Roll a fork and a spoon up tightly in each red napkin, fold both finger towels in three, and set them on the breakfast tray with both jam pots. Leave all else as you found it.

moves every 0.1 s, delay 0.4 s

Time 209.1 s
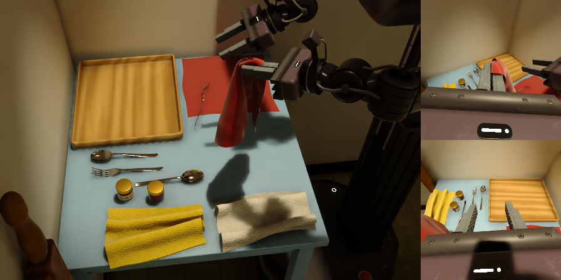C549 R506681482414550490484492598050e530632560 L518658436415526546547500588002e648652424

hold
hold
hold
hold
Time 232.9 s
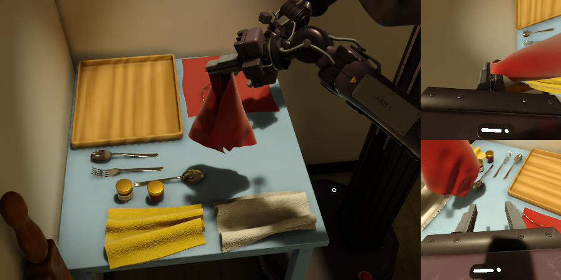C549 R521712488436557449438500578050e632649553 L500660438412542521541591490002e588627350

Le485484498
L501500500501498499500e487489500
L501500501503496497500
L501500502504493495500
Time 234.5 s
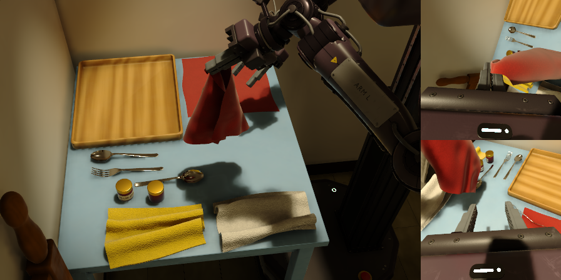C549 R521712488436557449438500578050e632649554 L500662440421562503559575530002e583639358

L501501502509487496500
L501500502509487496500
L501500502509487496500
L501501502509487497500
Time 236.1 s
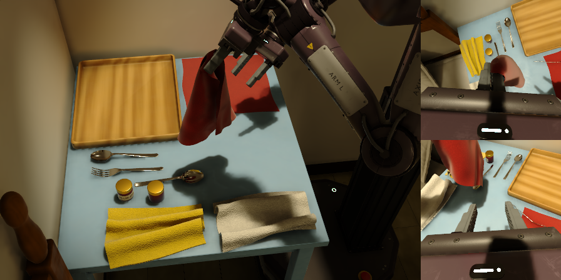C549 R521712488436557449438500578050e632649553 L499664442443582491521525595002e581659384

L502500501510487499500
L501500501510487499500
L501500501510487499500
L501499500509487499500
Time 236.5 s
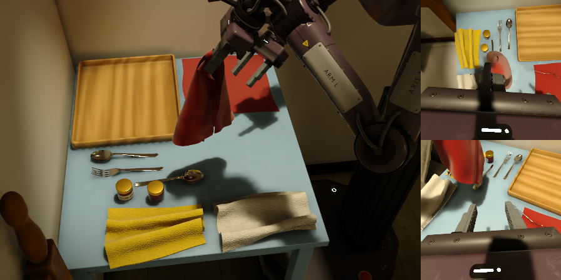C549 R521712488436557449438500578050e632649553 L499665443447584491497508600002e579660386

L502499500509486500500
L502499500509486500500
L502500500509487500500
L501500500509486500500
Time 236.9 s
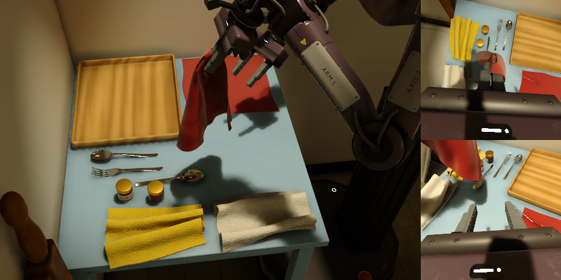C549 R521712488436557449438500578050e632649553 L499665444450586494477493597002e579661389

L501499500508486501500
L501499500508486501500
L501499500508485501500
L501499500508485501500
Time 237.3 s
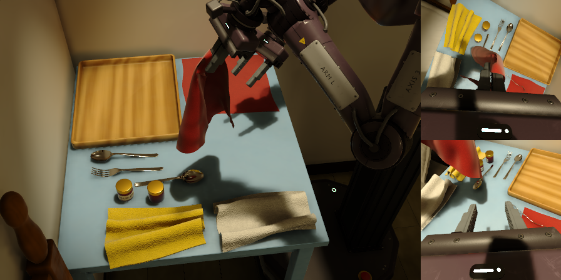C549 R521712488436557449438500578050e632649553 L499665444451587496458481589002e578661389

L501499500508485502500
L501500500508485502500
L501499500508485501500
L501499499508486501500
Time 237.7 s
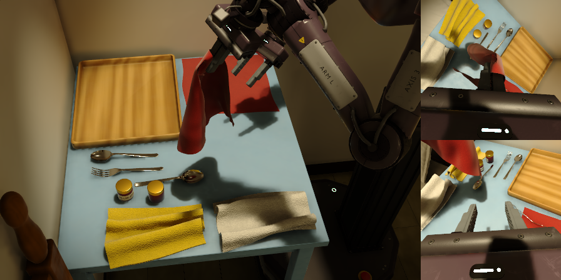C549 R521712488436557449438500578050e632649553 L499665444451587496440470574002e577660388

L501499499507486501500
L502500500507487501500
L502499500506489501500
L501499500504493501500
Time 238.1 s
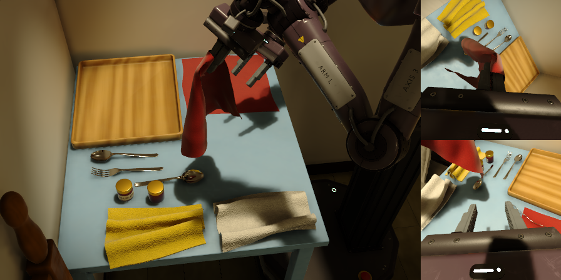C549 R521712488436557449438500578050e632649553 L499665444451587495425461554002e575658386

L501499500501497501500
hold
L501499500500500500500
hold
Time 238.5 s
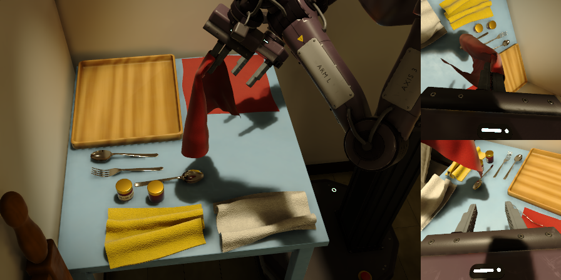C549 R521712488436557449438500578050e632649553 L499665443451587495418455536002e574657385

hold
hold
hold
hold
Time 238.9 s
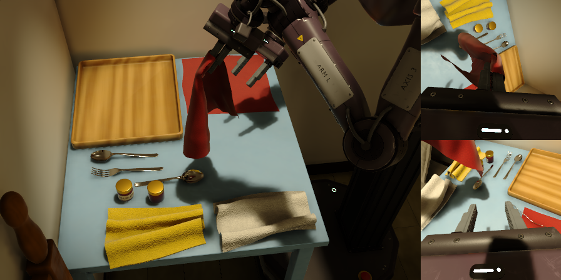C549 R521712488436557449438500578050e632649553 L499665443450586494417454531002e573657384

hold
hold
hold
hold
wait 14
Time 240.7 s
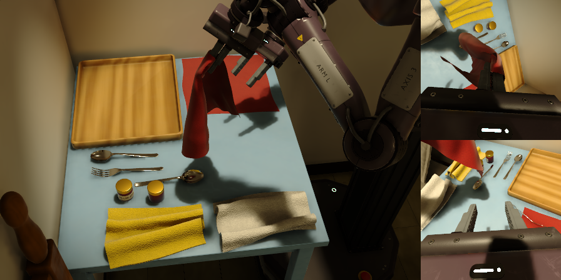C549 R521712488436557449438500578050e632649553 L499665443450587494417454531002e573657384

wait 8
R502498499500502500500 L501500502501498500500
R502496498500504500500 L500500504503495500500
R502495497500506500500 L499501506504493501500
R502494496500507501503 L498501507505492501500
R503493495500508501500 L498501508505492501500
R503493496500508501500 L498502509505491501500
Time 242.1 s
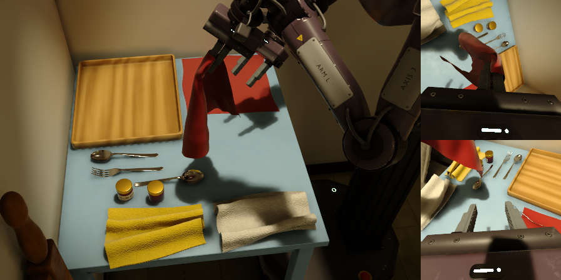C549 R521712488436557449438500578050e632649553 L499665444450587494417454531002e573657384

R503493496500508501500 L498502509505491501500
R503493497500509500505 L498501509506491501500
R503493496500509500500 L498501509506491501500
R504493496500509501500 L498502508505491501500
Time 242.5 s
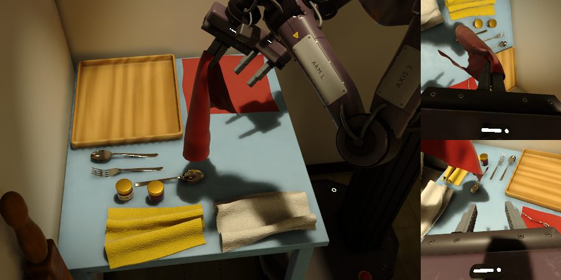C549 R522710486430557456447500585050e637647547 L498666447450587494414452517002e570656386

R503493496500509501500 L498502509505491500500
R503493496500508500500 L498501510506491500500
R503494496500508500500 L497501509505491501500
R503494497500509501503 L498502509505491501500
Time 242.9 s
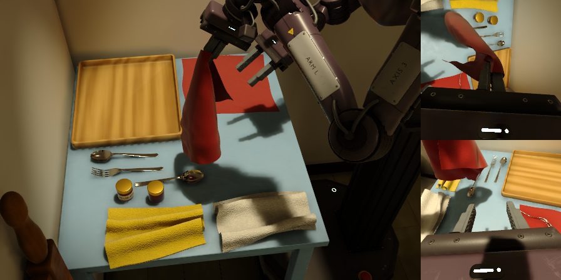C549 R523707485425556466458500591055e641645539 L496667451450586494413450501002e567655388

R503493497500509501500 L498502509505491501500
R504493497500508500500e502498491 L498501508505491501500
R503496498500505500500e495507509 L500500505
Re488514523 L501500503501498500500
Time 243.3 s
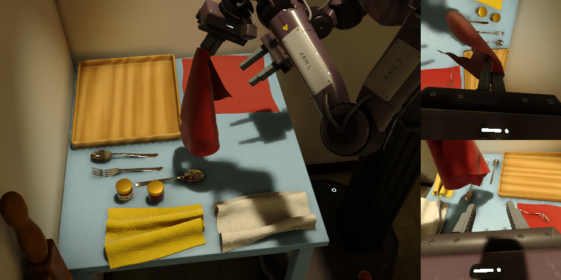C549 R524704483421556475470500595055e645642530 L495668455450587494415450485002e564654390

Re485516529 L501499502
Re482515529
R501499500e480514528 L501499500
Re480513524
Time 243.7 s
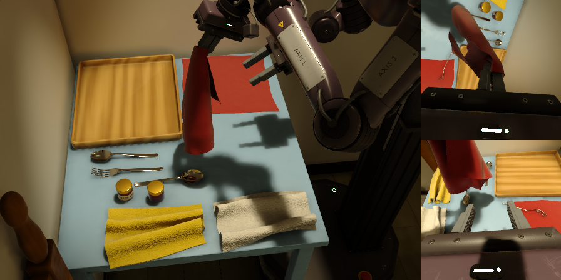C549 R525702482418556485481500598058e645642528 L494669458450586494418451472002e561654392

R502497498500503501500e489509507 L500500503502497500500
R503495497500507501500 L498501507505493501500
R504493496500508500500 L498501508505491501500
R504493496500508500500 L499501507505491501500
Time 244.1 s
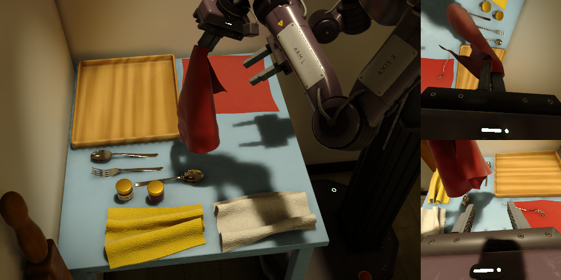C549 R525702482418555485481500598058e638648540 L494669458450587494418451472002e561654393

R503495497500507500500 L499501507504493501500
R503496498500505500500 L499501505503495500500
R502498499 L500500503502497500500
R501499500500501501500
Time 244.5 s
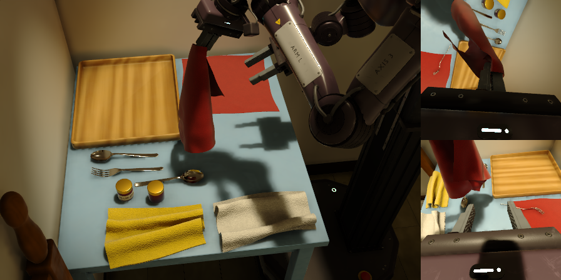C549 R525700481417555491489500599058e636650538 L492669461450587494421452462002e559653395

hold
hold
hold
hold
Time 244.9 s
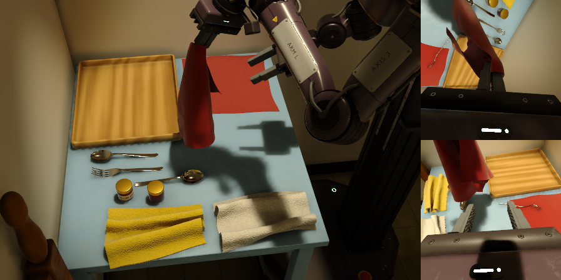C549 R526698480417555497496500600058e638650533 L492670462450587494424454454002e558653396

hold
hold
hold
hold
